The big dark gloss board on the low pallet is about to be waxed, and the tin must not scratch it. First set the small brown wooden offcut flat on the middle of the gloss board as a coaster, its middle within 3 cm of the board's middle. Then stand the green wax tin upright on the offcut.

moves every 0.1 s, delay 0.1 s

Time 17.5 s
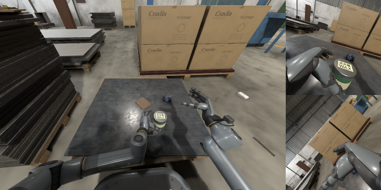C542 R560584341423498564564495577096t517487622i529606624m506607625r482607621e594607205 L521636341569557544546513412096t517521618i530386619m506385620r481385616e418612265

L520510513
L514507510
L508504505
hold
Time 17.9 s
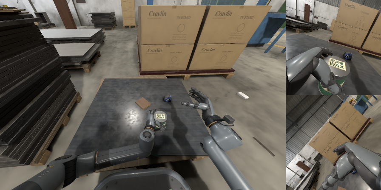C542 R560584341423498564564495577096t517487622i529606624m506607625r482607621e594607205 L529640346569557544546513412096t517521618i530386619m506385620r481385616e426613268

hold
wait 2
Lt500500499i500504502m500503502r500502502
Lt500495503i499509505m500508505r501508505
Lt500490505i499512505m500512504r501512504
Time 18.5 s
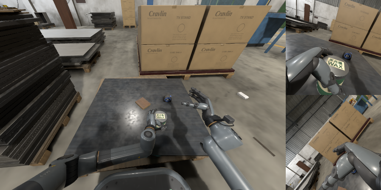C542 R560584341423498564564495577096t517487622i529606624m506607625r482607621e594607205 L529640346569558544546513412096t517521618i530388620m506386621r481386618e426613268

Lt500487505i499513503m500513502r501514502
Lt500486504i500499500m500511501r501511500
Lt500501500m500512501r501512500
L500501500t500505498i500501500m500507500r500505500
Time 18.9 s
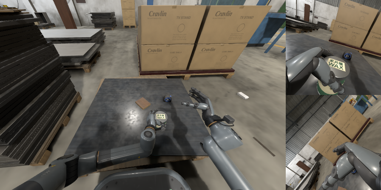C542 R560584341423498564564495577096t517487622i529606624m506607625r482607621e594607205 L529640346569558544546513412095t517509623i529393623m506402625r483403621e426613268

Lt500488502i498522504m500503500
Lt501462504i498530504m500505500
Lt503444502i497534502m500509500
L500501500i498530502m500513500
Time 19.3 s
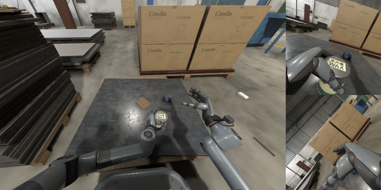C542 R560584341423498564564495577096t517487622i529606624m506607625r482607621e594607205 L529640346569557544546513412087t516506624i528400624m506405625r483407621e426613268

L500496500t504451498i497535499m500519498r500503500
L500489500r500504500
L499480501i497533499e498495507
L498474504t507449498i498530499r500502500e496492509
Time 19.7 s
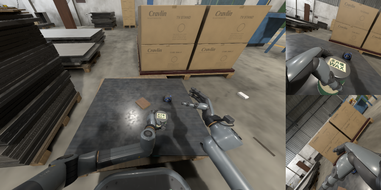C542 R560585341423498564564495577096t517487622i529606624m506607625r482607621e594607205 L529637346569558544546513412084t513506624i528404624m506406625r484410621e425612269

L495475509e496492509
L493480512t508448498
L495489508
Lt509449498
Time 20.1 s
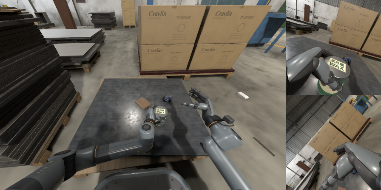C542 R560585341423498564564495577096t517487622i529606624m506607625r482607621e594607205 L527628350569558544546513412084t514505624i528403624m506406625r484410621e423609272

hold
hold
hold
hold
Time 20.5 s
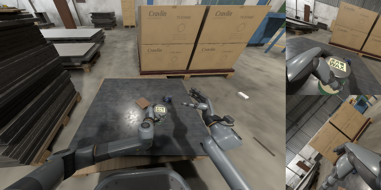C542 R560585341423498564564495577096t517487622i529606624m506607625r482607621e594607205 L526628350569558544546513412084t516505624i528403624m506406625r484411621e423609272

hold
L499500499
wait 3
L494499509
L488498520500499500500
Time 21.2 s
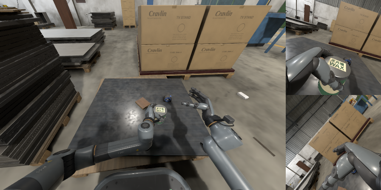C542 R560585341423498564564495577096t517487622i529606624m506607625r482607621e594607205 L526628350569558544546513412084t516505624i528403624m506406625r484411621e423609272

L482498529500498500500e495491510
L479497534500498500500e495489512
L476497538500498501500e496489511
L475497540500497500500e498489511
